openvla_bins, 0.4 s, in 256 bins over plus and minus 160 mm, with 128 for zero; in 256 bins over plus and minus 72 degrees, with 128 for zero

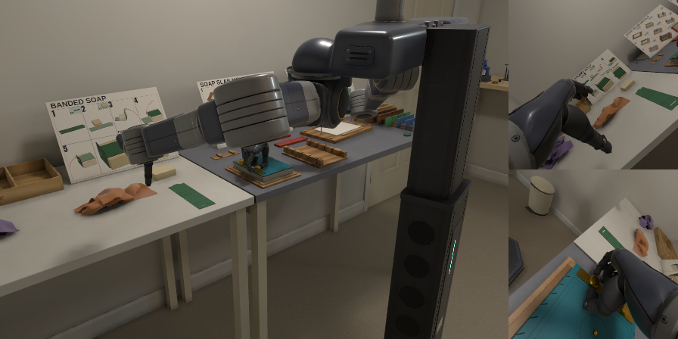R 10 6 1442, -1 94 34, -67 25 -70, 14, tips 17 26 106, 17 68 108, 7 43 74, -10 40 64, -22 40 57. L -269 -19 1018, -18 59 79, 31 79 -52, 96, tips 15 12 123, 21 -106 124, 4 -106 125, -13 -107 122, -28 -104 102. Base. Camera 583, -2 -93 -38

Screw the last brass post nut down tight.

128 129 127 126 58 100 39 128 128 128 128 128 128 128 128 128 128 128 130 128 128 129 128 128 128 128 128 128 255 128 128 128 128 128 128 128 128 128 128 128 128 128 128 128 128 128 128
